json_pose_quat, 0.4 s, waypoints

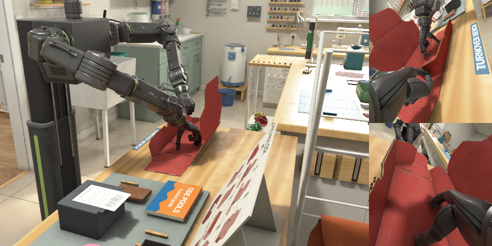R 529 -36 14, 1 1 -100, 62 78 1, 70, tips 12 -4 104, 19 79 105, 4 80 104, -8 33 55, -18 33 49. L 442 179 34, 3 -4 -100, -68 73 -5, 0, tips 27 -66 79, 24 -91 103, 5 -34 53, -8 -32 50, -19 -32 46. Base. Camera 879 -1169 535, -29 89 -34, 95 31 2
{"right": {"position": [0.529, -0.036, 0.014], "rotation": [0.002, 0.329, 0.944, 0.005], "gripper": 0.070, "thumb": [0.012, -0.004, 0.104], "index": [0.019, 0.079, 0.105], "middle": [0.004, 0.080, 0.104], "ring": [-0.008, 0.033, 0.055], "little": [-0.018, 0.033, 0.049]}, "left": {"position": [0.442, 0.179, 0.034], "rotation": [0.006, -0.368, 0.929, -0.025], "gripper": 0.000, "thumb": [0.027, -0.066, 0.079], "index": [0.024, -0.091, 0.103], "middle": [0.005, -0.034, 0.053], "ring": [-0.008, -0.032, 0.050], "little": [-0.019, -0.032, 0.046]}, "base": [0.000, 0.000, 0.000]}

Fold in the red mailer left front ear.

{"right": {"position": [0.528, -0.039, -0.003], "rotation": [-0.002, 0.328, 0.945, 0.001], "gripper": 0.068, "thumb": [0.012, -0.001, 0.105], "index": [0.020, 0.080, 0.105], "middle": [0.006, 0.080, 0.105], "little": [-0.017, 0.033, 0.050]}, "left": {"position": [0.467, 0.147, 0.041], "rotation": [-0.001, -0.228, 0.974, -0.001], "thumb": [0.027, -0.066, 0.080], "index": [0.024, -0.094, 0.102], "ring": [-0.008, -0.032, 0.049], "little": [-0.018, -0.032, 0.046]}}
